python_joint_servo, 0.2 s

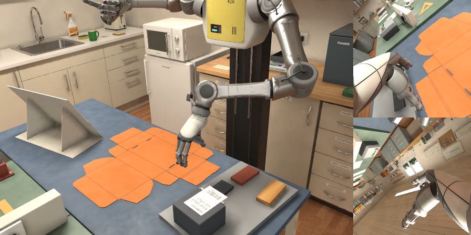R joints 57 81 -56 116 -50 -14 33, 679 -211 1453, 96 3 28, 1 99 -16, 104, tips 9 -10 133, 25 112 135, 6 113 135, -11 113 131. L joints 37 45 -53 101 32 -71 58, 659 233 959, -14 0 -99, -99 1 14, 104, tips 9 10 133, 25 -112 135, 6 -113 135, -11 -113 131. Torso joints 901. Base. Camera 1377 886 1592, -63 -63 -45, -68 73 -6
right.servo_j([0.998, 1.405, -0.985, 2.017, -0.877, -0.247, 0.568])
right.gripper.move(0.104)
right.move_thumb(0.009, -0.010, 0.133)
right.move_index(0.025, 0.112, 0.135)
right.move_middle(0.006, 0.113, 0.135)
right.move_ring(-0.011, 0.113, 0.131)
left.servo_j([0.650, 0.783, -0.928, 1.756, 0.554, -1.234, 1.013])
left.gripper.move(0.104)
left.move_thumb(0.009, 0.010, 0.133)
left.move_index(0.025, -0.112, 0.135)
left.move_middle(0.006, -0.113, 0.135)
left.move_ring(-0.011, -0.113, 0.131)
torso.move(0.901)
base.move(0.000, 0.000, 0.000)

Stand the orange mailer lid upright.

right.servo_j([0.987, 1.302, -1.001, 2.048, -0.582, -0.373, 0.510])
right.move_middle(0.007, 0.113, 0.135)
left.servo_j([0.650, 0.784, -0.927, 1.759, 0.555, -1.236, 1.014])
torso.move(0.899)
